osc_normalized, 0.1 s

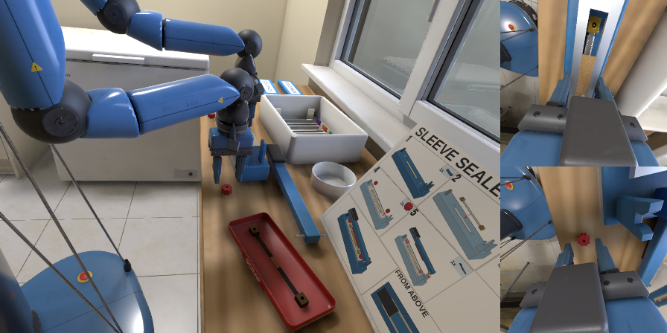R 438 -191 834, 0 0 -100, 94 -33 0, 44. L 589 -3 873, 0 0 -100, 95 -33 0, 47. Base. Camera 114 -689 1255, 52 66 -54, 83 -55 11

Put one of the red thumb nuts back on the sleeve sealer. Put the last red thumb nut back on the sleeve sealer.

[0.000, 0.000, 0.000, 0.000, 0.000, 0.000, 0.07, 0.001, 0.000, -0.042, 0.000, 0.000, 0.000, 0.20, 0.000, 0.000, 0.000]
